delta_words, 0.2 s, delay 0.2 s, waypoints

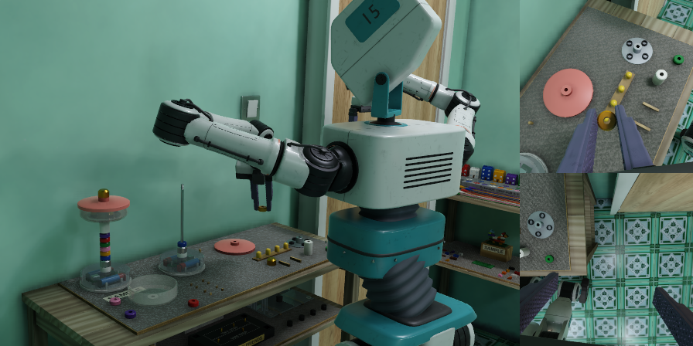R 358 305 1845, 0 100 0, 81 0 59, 128. L 23 439 1588, 8 86 50, 99 -1 -14, 24. Base. Camera 621, 1 21 98, 100 -3 0

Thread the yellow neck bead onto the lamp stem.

R right 0 L left 150 up 75 near 40 ccw 23 close 24 B500500500
